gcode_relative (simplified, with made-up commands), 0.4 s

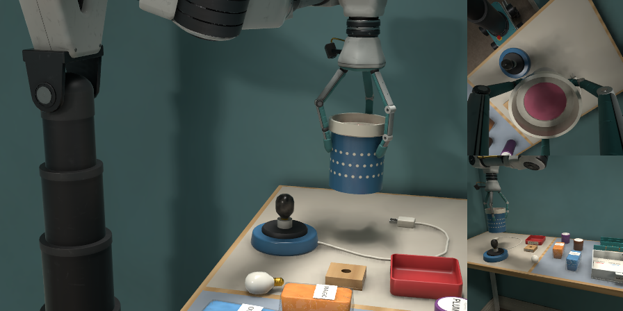R 530 159 183, -1 -1 -100, 88 48 -1, 92, tips 0 -53 199, 45 28 199, -44 27 199. Base. Camera 823 -1137 505, -37 89 -25, 92 38 -1

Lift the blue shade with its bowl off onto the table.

G91 G1 X14.3 Y8.7 Z-82.2 A0.0 B0.0 C0.0 S77.6
